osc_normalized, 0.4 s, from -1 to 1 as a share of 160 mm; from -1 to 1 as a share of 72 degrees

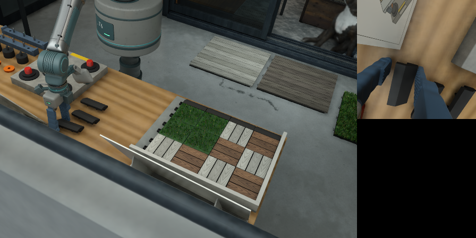R 640 412 14, -1 -1 -100, -92 -40 1, 53. Base. Camera 1047 1315 919, -55 -47 -68, -71 70 8

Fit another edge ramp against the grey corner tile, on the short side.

[-0.002, 0.003, -0.001, 0.000, -0.008, 0.006, 0.65, 0.000, 0.000, 0.000]
